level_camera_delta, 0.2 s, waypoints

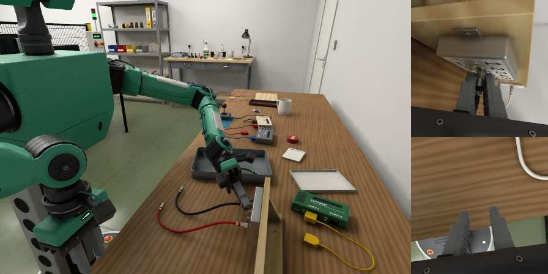R -212 385 299, 9 100 -3, -33 0 -94, 26. L 110 429 499, 34 35 -87, -12 -90 -41, 11. Base. Camera 511, 0 41 91, 100 0 0

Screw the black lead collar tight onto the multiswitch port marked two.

R500500500500500500500 L500500498526501491496 B500500500
